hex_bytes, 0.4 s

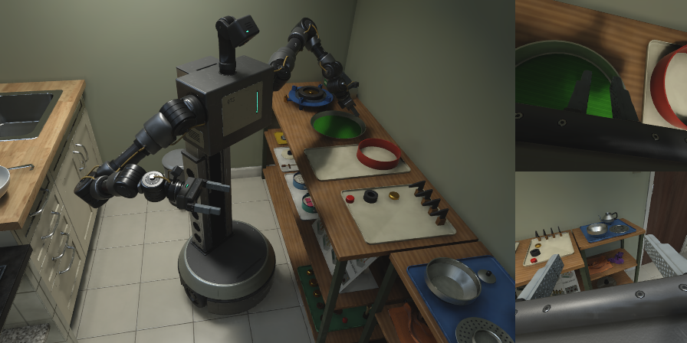R -90 733 799, 98 7 -17, -16 -14 -98, 110. L 546 930 1714, 63 77 8, 13 -1 -99, 26. Base. Camera 1061, 2 62 79, 100 -2 0

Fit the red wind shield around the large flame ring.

800800800800800800000999C4993F6898009DCC2A800800800
